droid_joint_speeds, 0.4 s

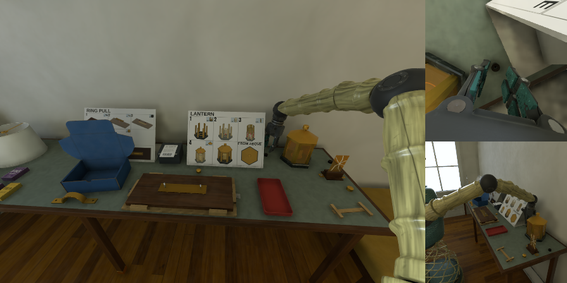R joints 123 29 24 69 -33 -62 57, 916 -382 823, 0 12 -99, 78 62 8, 36. Torso joints 478. Camera 140 -6 1349, 85 -5 -52, -6 -100 0

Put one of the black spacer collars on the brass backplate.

[-0.02, -0.01, -0.01, 0.01, 0.00, 0.03, 0.00, 0.68, 0.000]
